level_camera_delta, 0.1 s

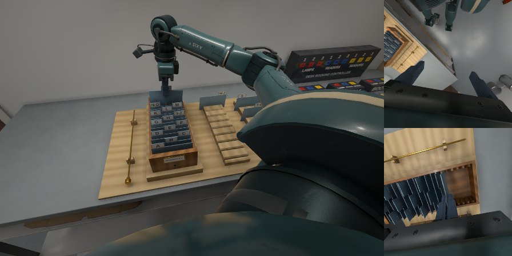R -100 332 532, -10 99 -2, -20 0 98, 1. L -318 -17 -8, 0 100 0, -69 0 -72, 110. Base. Head -46 44. Camera 496, 0 70 72, 100 0 0

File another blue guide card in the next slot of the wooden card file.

R501516500500500500499 L500500500 B500500500
